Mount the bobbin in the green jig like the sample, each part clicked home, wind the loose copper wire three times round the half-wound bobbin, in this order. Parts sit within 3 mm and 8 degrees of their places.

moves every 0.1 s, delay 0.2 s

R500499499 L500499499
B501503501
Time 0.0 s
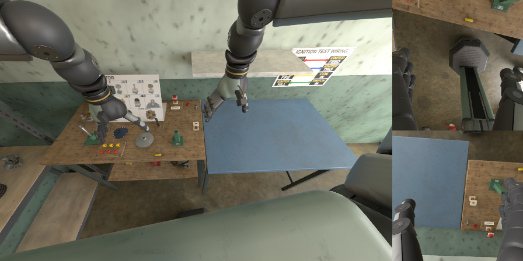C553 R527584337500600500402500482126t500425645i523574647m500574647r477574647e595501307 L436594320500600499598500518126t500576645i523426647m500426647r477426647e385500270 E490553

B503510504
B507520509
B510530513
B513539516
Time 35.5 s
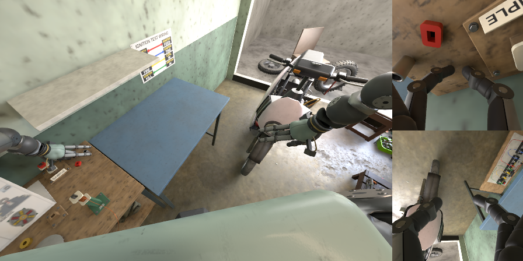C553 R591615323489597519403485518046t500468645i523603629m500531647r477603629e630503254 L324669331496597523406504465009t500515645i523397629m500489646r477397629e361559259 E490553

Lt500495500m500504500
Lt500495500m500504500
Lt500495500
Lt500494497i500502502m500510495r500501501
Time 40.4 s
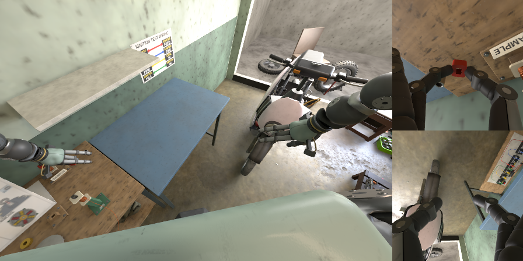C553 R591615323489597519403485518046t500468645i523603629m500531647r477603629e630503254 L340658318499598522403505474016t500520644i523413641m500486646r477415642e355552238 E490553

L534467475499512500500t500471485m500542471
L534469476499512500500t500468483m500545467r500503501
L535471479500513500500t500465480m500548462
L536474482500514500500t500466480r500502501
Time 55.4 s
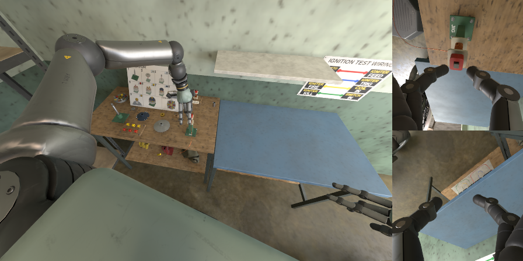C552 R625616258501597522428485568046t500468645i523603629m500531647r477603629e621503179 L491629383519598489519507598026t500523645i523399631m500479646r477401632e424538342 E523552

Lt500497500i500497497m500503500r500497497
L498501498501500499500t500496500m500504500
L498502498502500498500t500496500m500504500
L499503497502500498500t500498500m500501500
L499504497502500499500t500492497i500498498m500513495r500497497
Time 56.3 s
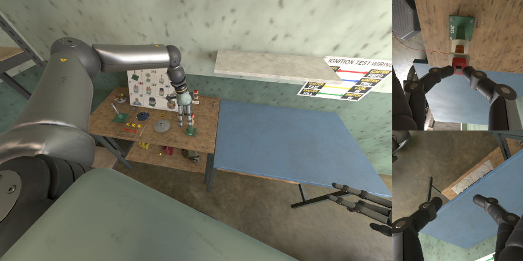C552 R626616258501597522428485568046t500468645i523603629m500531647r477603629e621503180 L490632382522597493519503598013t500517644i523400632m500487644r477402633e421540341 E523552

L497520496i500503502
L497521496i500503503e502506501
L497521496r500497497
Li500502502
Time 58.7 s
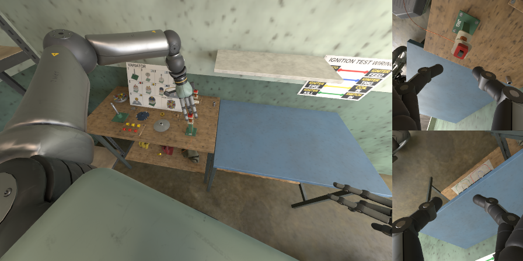C552 R625615258501597522428485568046t500468645i523603629m500531647r477603629e620503179 L491620383522597492478513597044t500532645i523398629m500471647r477403634e421536340 E523552

L499500499491459503500e502503501
L499500499491459503500r500497497e502497500
L499499499492463503500
L499499499493468502500r500495496
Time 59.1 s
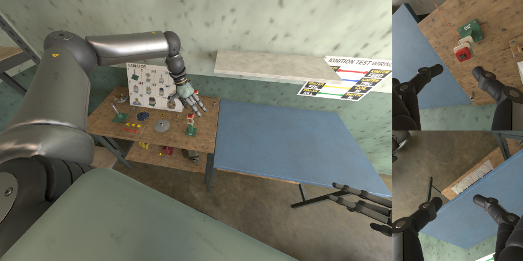C552 R625615258501597522428485568046t500468645i523603629m500531647r477603629e621503179 L491621383521597492425521563044t500532645i523398629m500471647r477405636e420536340 E523552

L499500499494474502500
L499500499496482501500e504498501
L500499499497489501500r500496496
Lr500496496
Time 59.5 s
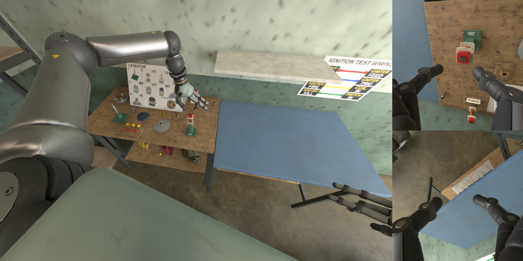C552 R626615258501597522428485568046t500468645i523603629m500531647r477603629e621503179 L491621382521597492405522523044t500532645i523398629m500471647r477402633e420537340 E523552

L499500499
hold
hold
L497500491498500497500
L495500482495499493500
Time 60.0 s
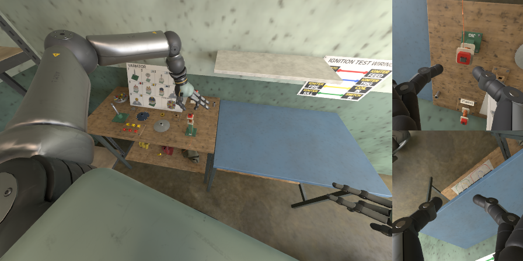C552 R625615258501597522428485568046t500468645i523603629m500531647r477603629e621503179 L491621383521597492404522516044t500532645i523398629m500471647r477401633e421536340 E523552

L492501473492498489500
L490503466490497487500
L489506463489497486500e462515482
L489508462488497486500
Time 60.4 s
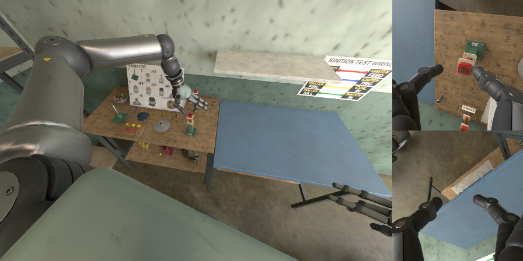C552 R625616258501597522428485568046t500468645i523603629m500531647r477603629e620503179 L489621375530594486406532513044t500532645i523398629m500471647r477401633e412539337 E523552

L490510462488497486500
L490512462488497486500
L490515462488498486500
L490519461488498486500
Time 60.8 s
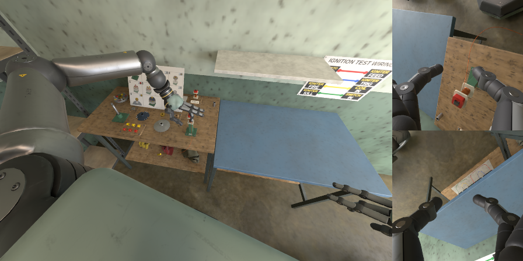C552 R626615258501597522428485568046t500468645i523603629m500531647r477603629e621503179 L486625359549582473414552501044t500532645i523398629m500471647r477401633e396547329 E523552

L490522462488497486500
L490526461487497486500
L490531462488497486500
L489536463488497486500
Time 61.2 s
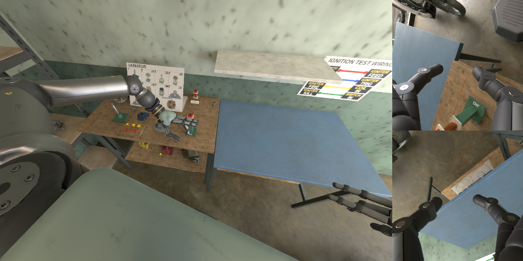C552 R626615258501597522428485568046t500468645i523603629m500531647r477603629e621503179 L482632342566564462427567487044t500532645i523398629m500471647r477401633e384555318 E523552

L487540466489496486500
L488543469490494487500
L487547472492493488500e505525499
L485548477494492489500e509530501
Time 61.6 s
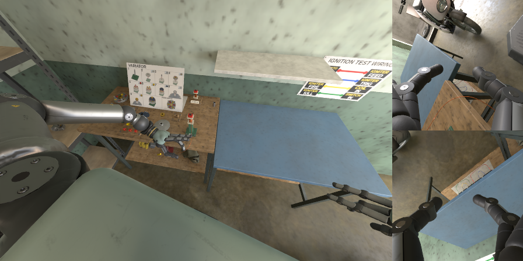C552 R626615259501597522428485568046t500468645i523603629m500531647r477603629e621503180 L478647326579541456443577470044t500532645i523398629m500471647r477401633e380562313 E523552

L484546484495490490500e510535498
L484543488497489491500
L483540492499488492500
L483536497500487492500
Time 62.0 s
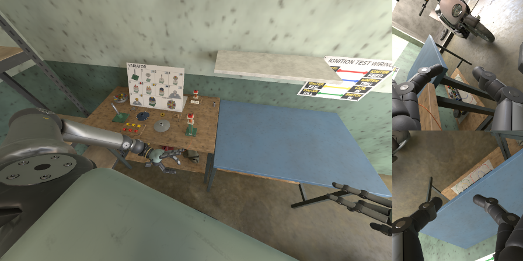C552 R626615259501597522428485568046t500468645i523603629m500531647r477603629e621503180 L471667316590523462461581456044t500532645i523398629m500471647r477401633e384575313 E523552

L482533501501485493500
L481529504502484493500
L480526507502482493500
L481521509502482494500
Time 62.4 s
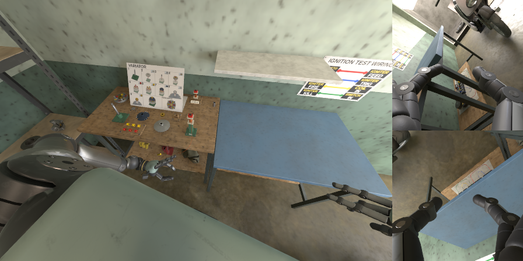C552 R626615259501597522428485568046t500468645i523603629m500531647r477603629e621503180 L464683315597511479479584450044t500532645i523398629m500471647r477401633e386595302 E523552

L480518510503481494500
L480515511503481494500
L480512511503481494500
L482508513503482493500
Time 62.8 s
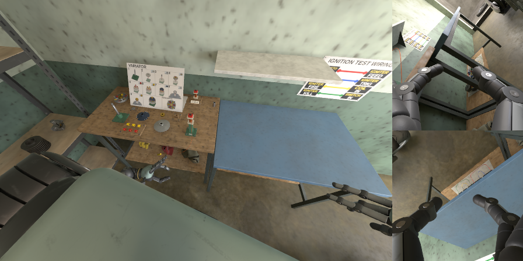C552 R626615259501597522428485568046t500468645i523603629m500531647r477603629e621503180 L456693319600502504500587450044t500532645i523398629m500471647r477401633e391613283 E523552

L482507513503482493500
L483504513503482493500
L483503513503482493500
L483501513503482492500
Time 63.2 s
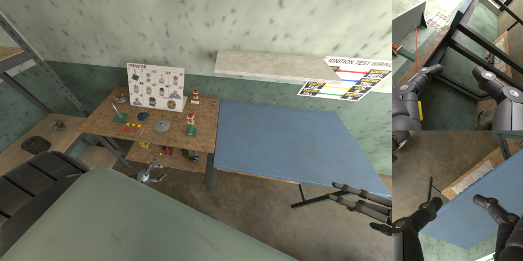C552 R626615259501597522428485568046t500468645i523603629m500531647r477603629e621503180 L447698324595492530521588457044t500532645i523398629m500471647r477401633e402624270 E523552

L483500513503483492500
L484499512502483493500
L484498513502483492500
L483497511502483492500
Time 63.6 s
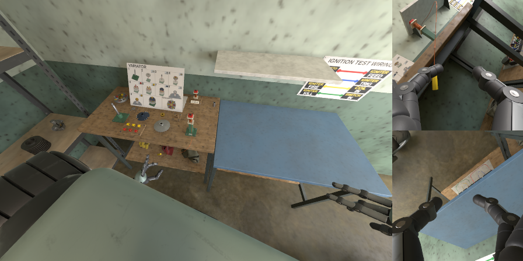C552 R626615259501597522428485568046t500468645i523603629m500531647r477603629e621503180 L439698330582481553540586469044t500532645i523398629m500471647r477401633e413631268 E523552

L485496511502484492500e511504502
L487496509502487493500e506502502
L491497507502491495500e505502502
L495498503e503501501
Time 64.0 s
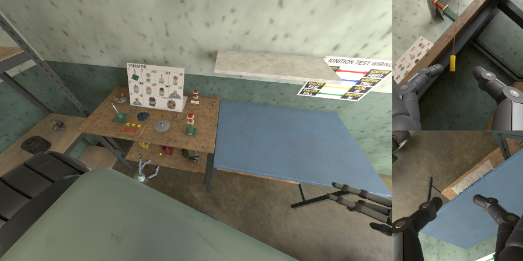C552 R626616259501597522428485568046t500468645i523603629m500531647r477603629e621503180 L432697336564470571556581483044t500532645i523398629m500471647r477401633e420633268 E523552

L498499501e501500500
hold
hold
hold
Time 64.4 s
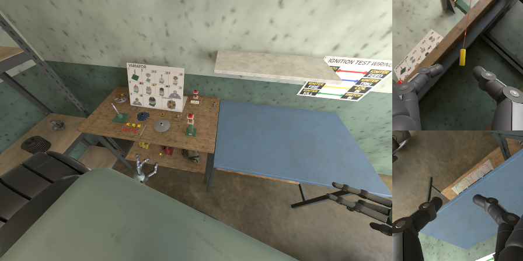C552 R626615259501597522428485568046t500468645i523603629m500531647r477603629e621503180 L430696338557466575561579489044t500532645i523398629m500471647r477401633e421633269 E523552

L504499504500499500500m500501500
L509498509t500496500m500504500
L514497513500500499500m500505500
L516497515t500496500m500505500
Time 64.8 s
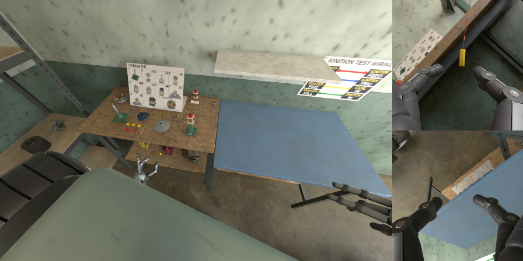C552 R626615259501597522428485568046t500468645i523603629m500531647r477603629e621503180 L431696339556467576561579490043t500532645i523398629m500471647r477401633e421633268 E523552

L514496514t500496500m500505500
L510496512t500496500m500505500
L507495510t500496500m500505500
L506495508t500496500m500505500
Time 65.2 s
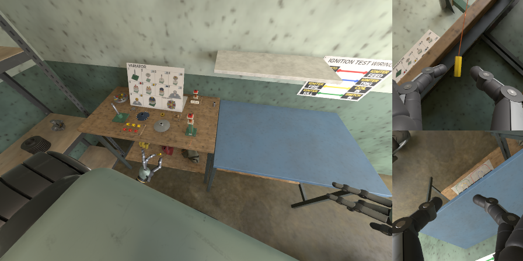C552 R626615259501597522428485568046t500468645i523603629m500531647r477603629e621503180 L437695345556466576561578489033t500527645i523398629m500477647r477401633e422634267 E523552

L503497504t500496500m500505500
Lt500496500m500505500
Lt500496500m500505500
Lt500496500m500505500
